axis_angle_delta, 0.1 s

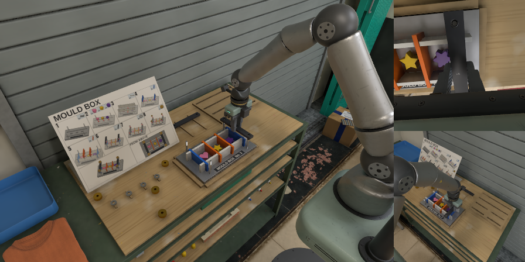R 537 32 107, 0 -1 -100, 1 -100 1, 23. Camera -15 710 807, 59 -49 -64, -65 -76 0

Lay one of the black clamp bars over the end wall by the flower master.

position: 0.0 0.0 -1.4; gripper: 0.0
